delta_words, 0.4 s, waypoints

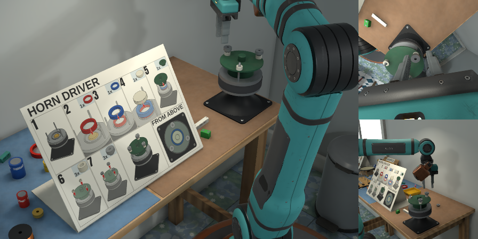R 127 607 1284, -1 100 0, -24 0 97, 36. Base. Camera 818, 0 58 82, 100 0 0

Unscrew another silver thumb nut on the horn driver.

R right 80 near 20 cw 58 tipright 1 B500499500
